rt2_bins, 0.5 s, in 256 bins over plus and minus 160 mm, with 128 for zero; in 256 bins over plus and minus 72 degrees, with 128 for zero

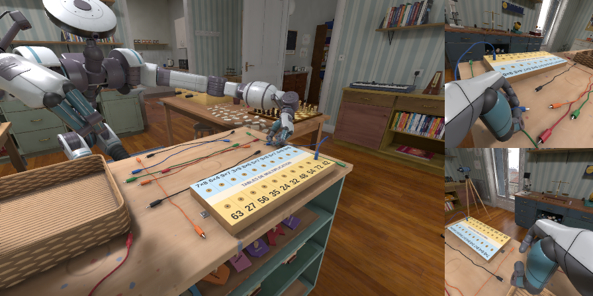R 762 -307 242, 0 48 -88, 100 -1 0, 11, tips 24 36 133, 26 81 135, 8 54 93. L 878 349 4, -41 -49 -77, -78 63 2, 0, tips 24 -49 133, 27 -76 135, 9 -56 79. Camera 1193 -467 372, -53 74 -41, 82 58 -2

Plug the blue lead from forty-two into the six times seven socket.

0 128 128 128 128 128 128 232 128 128 128 128 128 128 128 128 128 127 126 128 128 128 128 255 128 126 127 128 129 128 128 128 128
